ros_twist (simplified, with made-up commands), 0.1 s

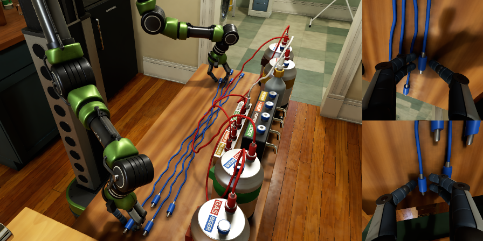R 449 -463 20, 14 0 -99, 99 0 14, 25, tips 0 -21 145, 12 21 146, -12 21 146. L 446 393 21, 20 3 -98, -97 -14 -20, 25, tips 0 21 145, 12 -21 147, -12 -21 147. Base. Camera 760 -804 747, -31 71 -63, 92 40 0

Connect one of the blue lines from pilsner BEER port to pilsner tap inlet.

right_twist: {linear: {x: 0.000, y: 0.004, z: -0.003}, angular: {x: 0.00, y: 0.00, z: 0.00}}
right_gripper: {position: 0.025}
right_thumb: {thumb_x: 0.000, thumb_y: 0.018, thumb_z: -0.002}
right_index: {index_x: 0.000, index_y: -0.026, index_z: 0.000}
right_middle: {middle_x: 0.000, middle_y: -0.020, middle_z: 0.000}
left_twist: {linear: {x: 0.002, y: 0.001, z: -0.006}, angular: {x: 0.00, y: 0.00, z: 0.00}}
left_gripper: {position: 0.025}
left_thumb: {thumb_x: 0.000, thumb_y: -0.023, thumb_z: -0.006}
left_index: {index_x: 0.000, index_y: 0.021, index_z: 0.000}
left_middle: {middle_x: 0.000, middle_y: 0.024, middle_z: -0.005}
cmd_vel: {linear: {x: 0.000, y: 0.000}, angular: {z: 0.00}}
